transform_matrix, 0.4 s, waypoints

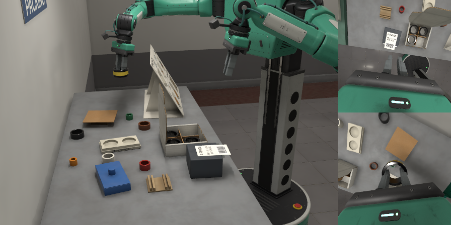R 642 -296 1040, 20 1 -98, 11 -99 1, 29. L 562 299 1151, 19 -10 -98, -47 -88 0, 15. Base. Camera 1413 1152 1494, -54 -75 -38, -81 59 -2
right matrix: 0.972 0.113 0.204 0.642 0.112 -0.994 0.014 -0.296 0.204 0.009 -0.979 1.040; gripper: 0.029
left matrix: 0.860 -0.475 0.188 0.562 -0.463 -0.880 -0.104 0.299 0.215 0.003 -0.977 1.151; gripper: 0.015
base: 0.000 0.000 0.000

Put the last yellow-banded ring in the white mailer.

right matrix: 0.977 -0.057 0.204 0.618 -0.055 -0.998 -0.016 -0.192 0.205 0.004 -0.979 1.070; gripper: 0.031
left matrix: 0.866 -0.464 0.189 0.562 -0.453 -0.886 -0.098 0.299 0.213 -0.001 -0.977 1.151
base: 0.000 0.000 0.001
